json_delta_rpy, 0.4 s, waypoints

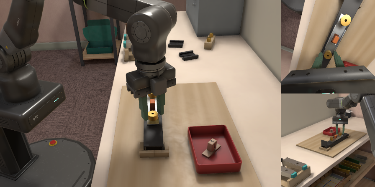R 686 -148 74, 0 0 -100, 65 76 0, 35. Camera 889 -666 482, -35 77 -53, 92 38 -6

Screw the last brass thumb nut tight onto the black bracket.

{"arm": {"position": {"x": 0.0, "y": 0.0, "z": -0.1}, "grip": 0.18}}
